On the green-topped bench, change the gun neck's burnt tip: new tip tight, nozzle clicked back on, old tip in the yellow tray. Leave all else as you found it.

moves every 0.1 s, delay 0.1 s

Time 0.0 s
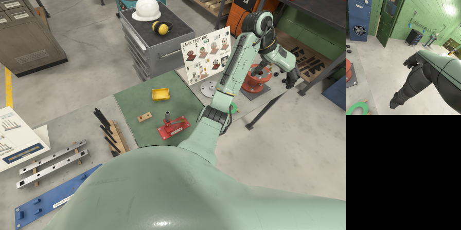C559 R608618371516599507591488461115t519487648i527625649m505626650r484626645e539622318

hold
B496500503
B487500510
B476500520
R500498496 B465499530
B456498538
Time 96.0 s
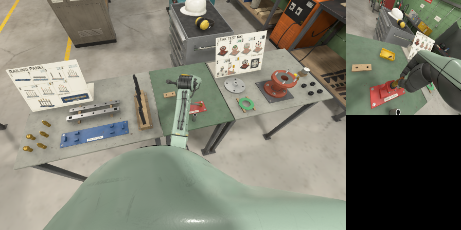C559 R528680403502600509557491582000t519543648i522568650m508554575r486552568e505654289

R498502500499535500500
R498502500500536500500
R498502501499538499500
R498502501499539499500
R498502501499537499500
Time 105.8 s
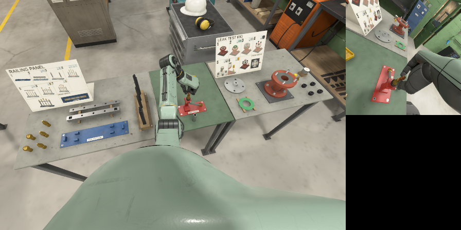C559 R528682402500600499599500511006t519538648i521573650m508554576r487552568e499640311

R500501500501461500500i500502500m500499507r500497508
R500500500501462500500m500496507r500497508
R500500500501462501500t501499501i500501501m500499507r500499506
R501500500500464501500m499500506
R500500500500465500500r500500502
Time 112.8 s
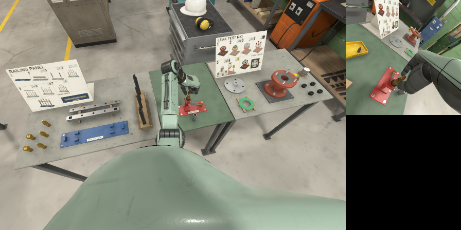C559 R527682402500600499594501533009t520536649i521577650m508552583r487548577e500644307

R500501500500462500500r500500502
R501500500500463500500m500500503
R500500501501465501500m500500503
R500501501501465501500
R500501500500466501500m500501502
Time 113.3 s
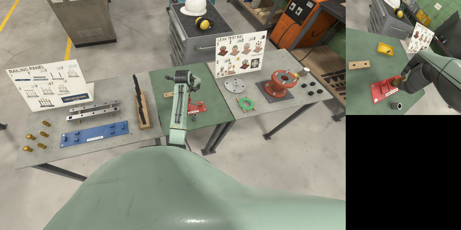C559 R527682402501600499550500587008t520536649i521577650m508552587r487548579e505652294

R500500500500467501500m500501502
R500500500500467502500
R500500500500466502500
R501500501500466501500
R501501501500466501500
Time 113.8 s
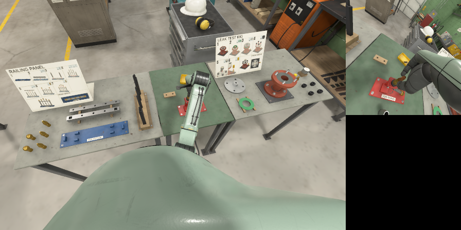C559 R527682402502600500481501598009t520536649i521576650m508553590r487548579e515650295

R500500500500465502500
R500500500499464502500
R500500500499463501500
R500499500499462501500
R500499500499466501500
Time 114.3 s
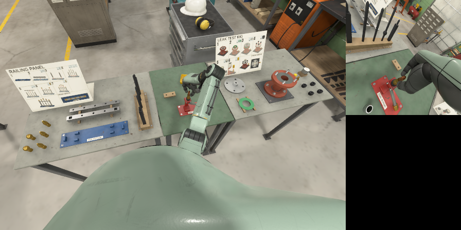C559 R527683402501600500422501562009t520536649i521576650m508553590r487548579e524639308

R500499500499481501500
hold
R500498499500500501500
hold
R500500500
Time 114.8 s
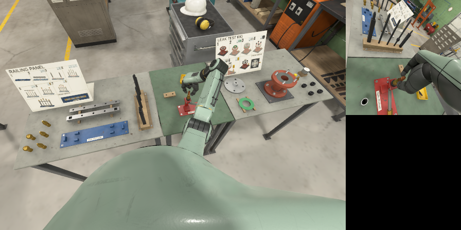C559 R527682402500600500412500548009t520536649i521576650m508553590r487548579e526635312

hold
hold
R500501501
hold
hold
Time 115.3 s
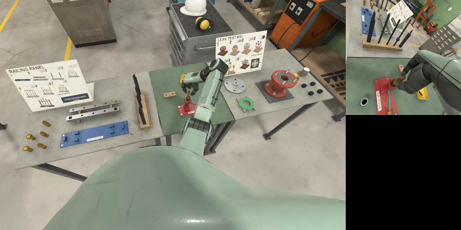C559 R527683403500600500412500548009t520536649i521576650m508553590r487548579e526634313

Rt500501500i500499500
Rt500505500i501495500
Rt500505500i501494500
Rt500505500i501494500
Rt499505500i500494500
Rt499500500i500494500
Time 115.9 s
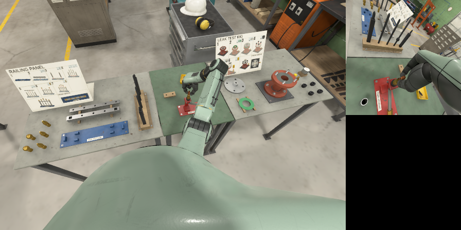C559 R527683403500600500412500548001t520541649i522570651m508553590r487548579e526634313

Rt500504498i500495498
Rt501511496i502489496m500500497r500501497
Rt502518494i503484493m500499496r500500496
R500500500500511500500t502518494
R500500500500527500500i503484494m500500496r500500497
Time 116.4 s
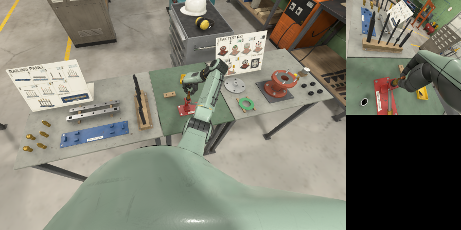C559 R527683403500600500414500550000t519542648i522568650m508552586r487548576e526634312

R500499500500536500500m500500496r500500497
R500500500500538500500m500500496r500500497
R500500500500537499500m500500496r500501497
R499500500500536499500m500500496r500501497
R499500500500535499500
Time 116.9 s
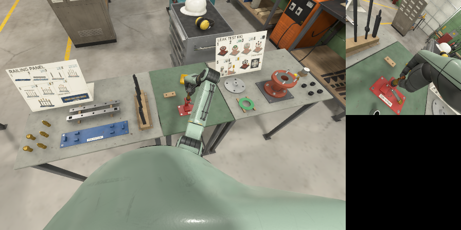C559 R528683403500600499465501594000t518543648i523568650m508552580r487549571e518647299

R499500500500534499500t504517495m500501497r500501497
R499500500501534499500
R500500500500534499500
R499500500500534499500m500501499r500502499
R499500500500534499500
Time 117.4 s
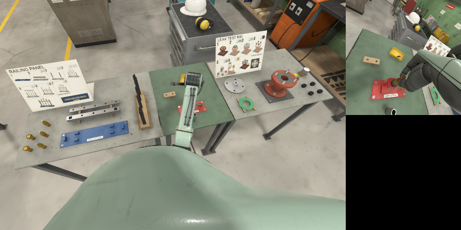C559 R528683403500600500536500593000t518543648i523568650m508554577r487551568e508652292

R499500500500533500500
R499500501499534499500
R499500501499536499500
R499500501499537499500
R499500501499538500500t505517495
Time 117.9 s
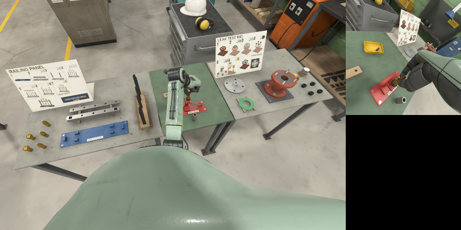C559 R528683403499600501587500550000t518543648i523568650m508554576r487552567e502648300

R499500501499539500500
R499500501499539499500
R499500501498539499500
R500500501498536500500
R500500501499531500500
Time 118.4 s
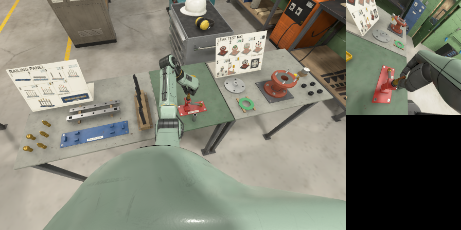C559 R528683403500600501598500479000t518543649i522568650m508554576r487552567e499633319

R500500501499528500500t506517494
R500499501499523501500
R500500501499512501500
hold
R500499500
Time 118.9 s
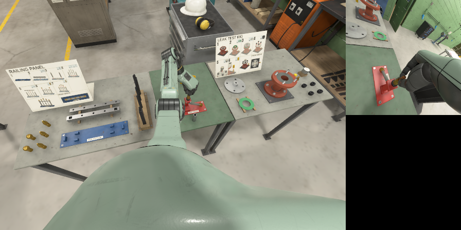C559 R527683402500600501586500449000t518543648i522568650m508554576r487552567e499622328

hold
hold
Rt504510497i501490497
R500500501t501502500i500498500
R500500501500498500500t500499500i500501500
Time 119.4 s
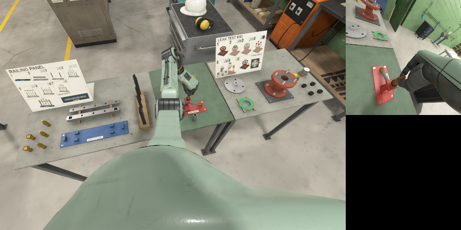C559 R527683402500600500586500449000t519543648i522569651m508554576r487552567e499622328

R500500500500496500500
R500500500500491500500t500499499i500500499
R500500500500485500500t501499500i500501500
R500500500500478500500t501496500i500504500
R500500500500471500500t501495500i499506499m500501504r500498505
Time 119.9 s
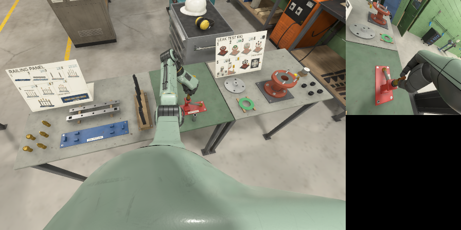C559 R528683403500600500594500466003t519540648i522571651m508554576r487552567e499627324

R500501499500468500500t500497500i499504500m500499508r500499506
R499501499500465500500i499502500m500496507r500499506
R500501500500462500500m500499507r500499506
R500500500500461500500m500500506r500498505
R500500499501462500500r500498504
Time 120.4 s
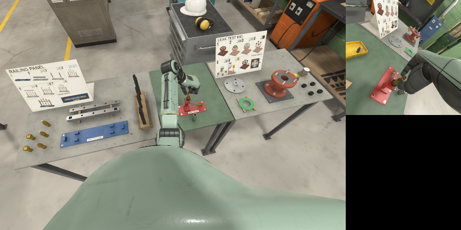C559 R527683403500600499595500532008t519537649i521576650m508552586r487550576e500643307

R500501499501464501500
R501501500501465501500
R500500501501465501500r500500501
R500500500500466501500
R500501500500466501500
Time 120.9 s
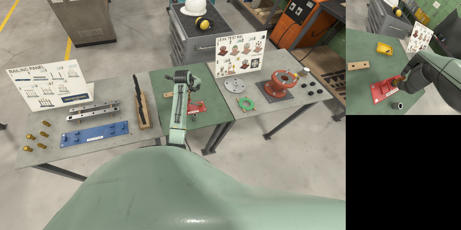C559 R527683403500600499552500585008t519537649i521576650m508552589r487548579e505652294

R500501500501466501500
R500500500501466501500
R500500500500466501500
R501500501500466501500
R501500501499466501500
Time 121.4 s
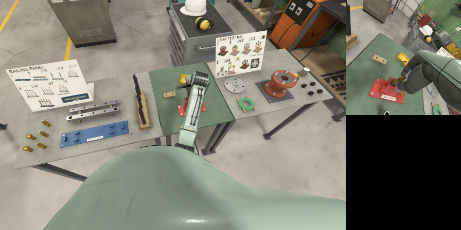C559 R527683403501600500483500598008t519537649i521576650m508552589r487548580e514650294

R500500501499465502500
R500500500499463502500
R500500500500463501500
R500500500500464501500
R499499500499464501500
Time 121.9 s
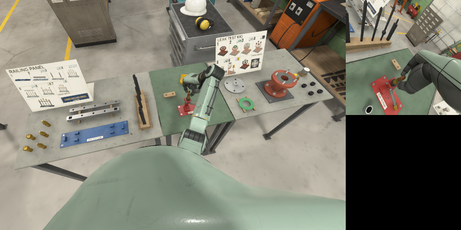C559 R527683403501600501428500570008t519537649i521576650m508552589r487548580e522643304

R500499500499473501500
R500499500499488501500
R500499499
hold
hold
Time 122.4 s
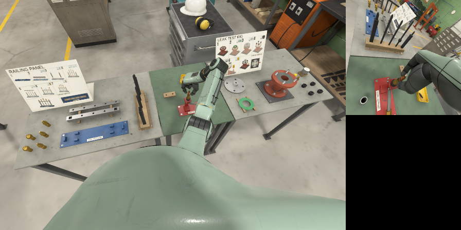C559 R527683403500600500410500544008t519537649i521576650m508552589r487548580e526633314

hold
Rt500502500i500498500
Rt500505500i500495500
Ri500495500
Rt500504500i500495500
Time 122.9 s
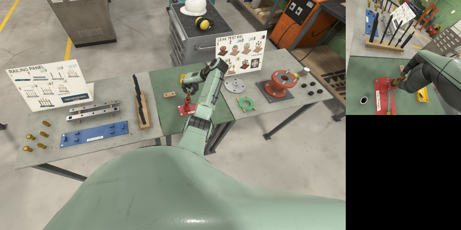C559 R527683403500600500410500544002t519541649i521572650m508552589r487548580e526633314

Rt500504500i500495500
Rt501499500i501494500
Rt501504498i501495498
Rt501511497i502490496m500500497r500500497
Rt502518494i503485493m500500496r500500496
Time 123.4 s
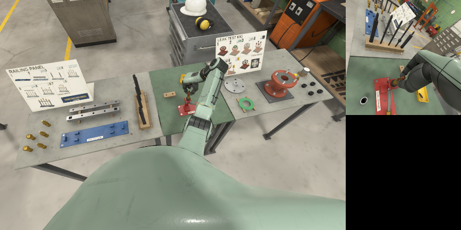C559 R527683403500600500410500544000t519542648i522568650m508552588r487548579e527633314

Ri503485494
R500500500500503500500i502484494m500500496r500500496
R500500500500517500500m500500496
R500500500500531500500m500500496r500500497
R499500500500536500500i503484494m500500496r500501497
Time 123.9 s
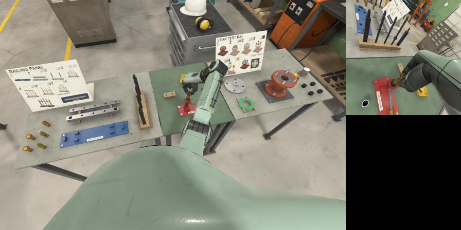C559 R528683403500600500424500565000t519543648i522568650m508553582r487548573e524639308

R499500500500537500500
R499500500500537500500m500500497r500501497
R499500500500536499500m500501497r500501497
R499500500500535499500
R499500500501534499500
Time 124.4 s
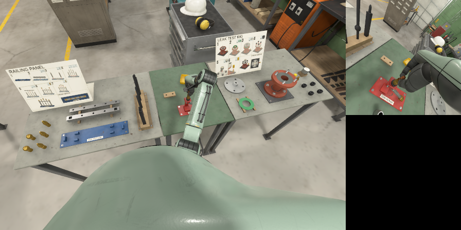C559 R528683403499600499484501599000t518543648i522568650m508554577r487550568e515650295

R499500500500534499500m500501499r500502499
R499500500500534499500
R499500500500534499500
R499500500500535499500
R499500500500535499500
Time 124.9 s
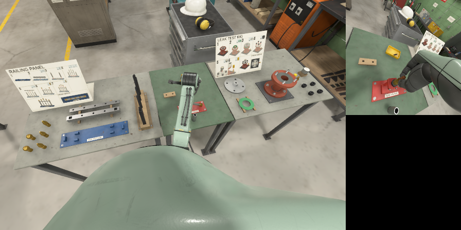C559 R528683402499600500548500588000t518543648i522568650m508555576r487552567e507652292

R499500501499535499500
R500500501499535500500
R499500501499536500500t505516495
R499500501499538499500
R499500501499538499500
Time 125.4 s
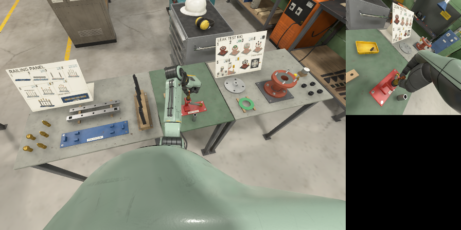C559 R528683403499600501593500537000t518543648i522568650m508555576r487552567e501646303

R499500501499538499500
R499500501499537500500
R500499501499535500500
R500499501498531500500
R499499501498527500500
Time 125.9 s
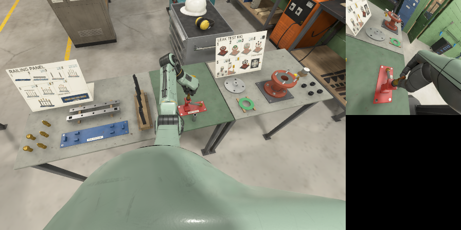C559 R528683403500600501597500476000t518543648i522568650m508555576r487552567e499634318

R500500501499524500500
R500499501500515501500
hold
R500499501499501501500
hold
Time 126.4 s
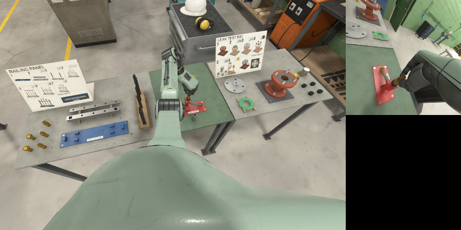C559 R527683403500600501586500449000t518543648i522568650m508555576r487552567e499622328

hold
Rt505512496i502488496
R500500501500499500500t501504499i500496499
R500500501500498500500t500499500i500501500
R500500500499496500500
R500500500499491500500
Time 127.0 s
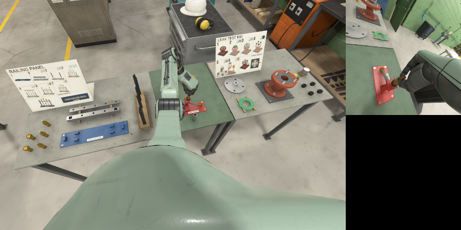C559 R528683403500600501586500450001t518542648i522570650m508555576r487552567e499622328

R500500500500485500500t501499500i500501500
R499500500500477500500t501497500i500503500
R499500499500471500500t500496500i499504500
R500500499500467500500t500497500
R500501500500464500500m500498503r500498503
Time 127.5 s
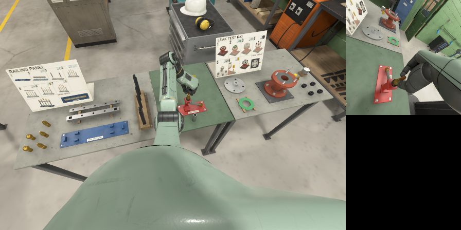C559 R527683403500600500599500489007t518538648i522574650m508555576r487552567e499637315

R500501500501462500500t501499500i500501500m500499504r500497507
R500500500501462500500m500499509r500497508
R500500499500462500500i499501500m500501506r500499507
R500501499500463500500m500500503r500500505
R500501500501464501500m499500503
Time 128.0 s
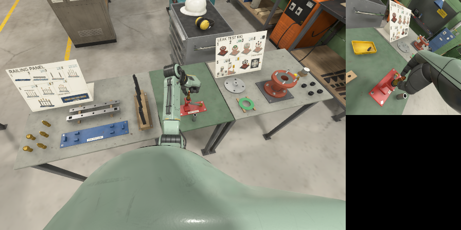C559 R527683403500600499585500552008t519537648i521575650m508553584r487548576e502648301

R500500501501465501500r500500502
R500500500501466501500
R500501500500467501500m500500502
R500501500500467501500m500500502
R500500500500466501500m500500502
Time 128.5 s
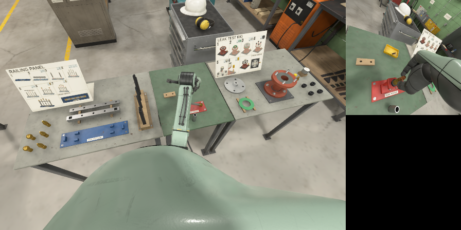C559 R527683403501600499528500596008t519537648i521576650m508553588r487549579e509652292

R501500501500467502500m500500502
R501500501500467502500
R500501500500466501500
R500500500500465501500
R500500500499464501500
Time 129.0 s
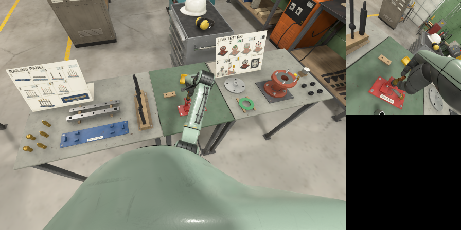C559 R527683403501600500464500593008t519537648i521576650m508553590r487549579e518648298

R500500500499463502500
R500500500499463502500
R500499500499464501500
R500498500499467501500
R500498500499479501500
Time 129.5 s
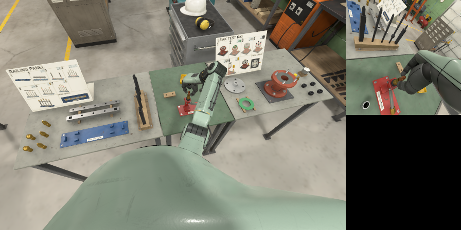C559 R527683403501600501416501554008t519537648i521576650m508553590r487549579e525637310

hold
R499500499500499500500
hold
Ri500498500
Rt501503501i501495500
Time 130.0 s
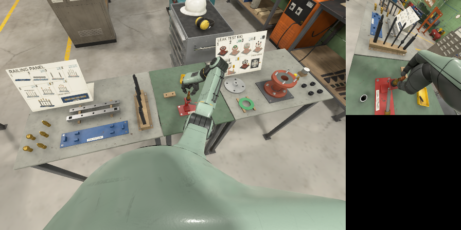C559 R527683403500600500407500537008t519537648i521576650m508553590r487549579e527631316

Ri501494500
Rt501504500i501494500
Rt500506500i500494500
Ri500498500
Rt500502499i501496499
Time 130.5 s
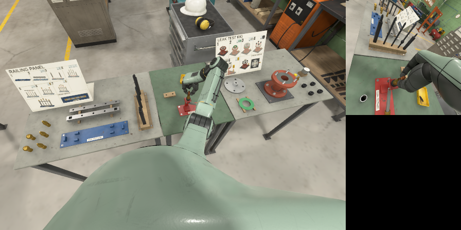C559 R527683403500600500407500537001t520541649i521569651m508553590r487549579e527631316

Rt501508497i502490496m500500497r500500498
Rt502514495i503483494m500499496r500500496
Rt502517494i503482493
R501499500500501500500m500500496r500500497
R501500500500513500500i503482493m500500496r500500497
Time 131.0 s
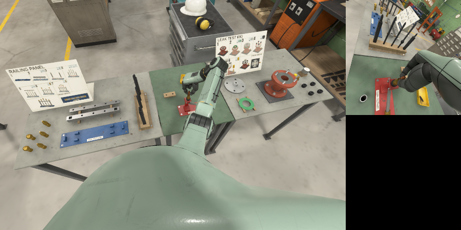C559 R527683403500600500407500538000t520542648i522568650m508552585r487549575e527631316

R500500500500528500500m500500496r500500497
R500499499500535500500m500500496r500500497
R500500499500536500500m500500496r500501497
R500500500500537500500
R500500500500537499500m500501497r500501497
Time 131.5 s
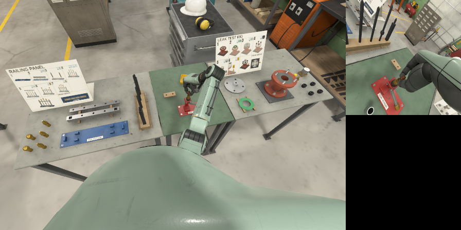C559 R527683403500600499442500581000t519543648i523567650m508552579r487549571e522643304

R500500499500536499500
R500500499501535499500
R500500500501534499500t504516495m500501498r500502499
R500500500500534499500
R499500499500534499500
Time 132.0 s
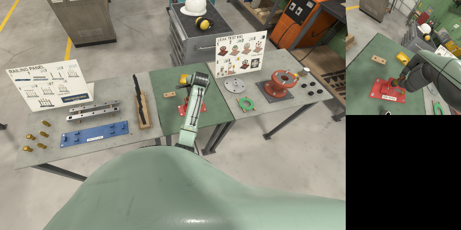C559 R528683403499600500506500600000t519542648i523567650m508554576r487551568e513651293

R499500500500534499500
R499500500499534500500
R499500500499534500500
R499500500499535499500
R499500500499536499500t505517495i502483494
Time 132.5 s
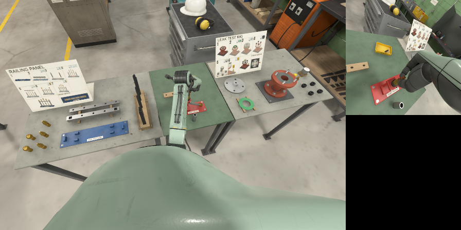C559 R528683403499600501571500570000t519542648i523567650m508554575r487552568e504651296

R499500500499537499500
R499500500499539499500
R499500500499539500500
R499500501499538500500
R499500501498538500500
